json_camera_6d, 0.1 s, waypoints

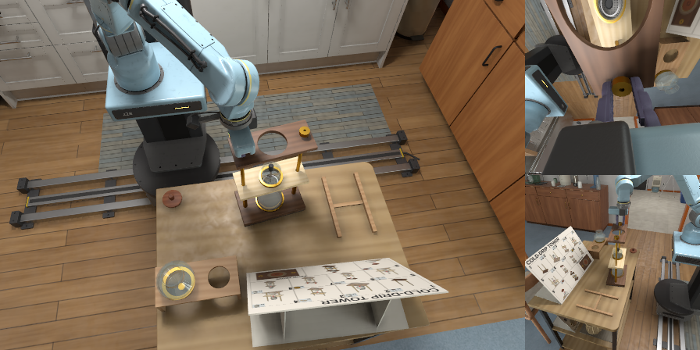R -56 -76 824, -1 50 87, 28 83 -48, 23. Base. Camera 1742, 0 -50 -87
{"arm": {"position": [-0.056, -0.076, 0.824], "rotation": [0.961, -0.239, 0.143, 0.278, 0.835, -0.475], "gripper": 0.023}, "base": [0.000, 0.000, 0.000]}

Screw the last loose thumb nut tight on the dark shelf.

{"arm": {"position": [-0.052, -0.076, 0.824], "rotation": [0.999, 0.035, -0.005, -0.033, 0.866, -0.499], "gripper": 0.015}, "base": [0.000, 0.000, 0.000]}
